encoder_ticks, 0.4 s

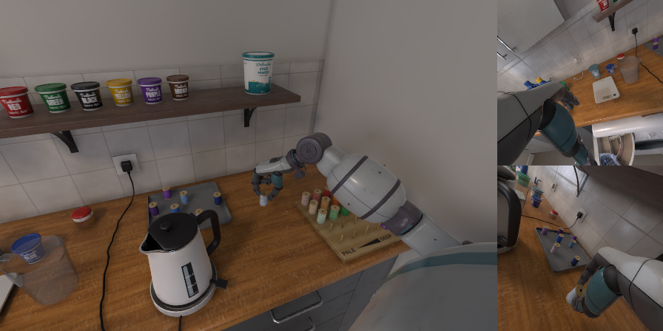R joints 8 55 16 110 69 -69 -12, 583 -511 118, 11 4 -99, 93 35 12, 13, tips 21 35 153, 24 80 155, 9 56 79. L joints 9 66 35 134 72 -98 29, 447 455 326, 0 0 -100, -100 0 0, 119, tips 21 14 152, 30 -130 154, 6 -130 154. Torso joints 553. Base. Head -39 32. Camera 119 -57 631, 66 -54 -52, -64 -77 0
2144,2677,2232,3301,2831,1260,1906,13,21,35,153,24,80,155,9,56,79,2150,2798,2442,3577,2869,931,2374,119,21,14,152,30,-130,154,6,-130,154,553,0,0,2048,1599,2407

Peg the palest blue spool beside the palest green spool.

1959,2630,2455,3352,2884,1211,1829,0,22,44,150,25,70,152,9,56,79,2150,2800,2438,3577,2868,931,2375,119,21,14,152,30,-130,154,6,-130,154,553,0,0,2048,1599,2407
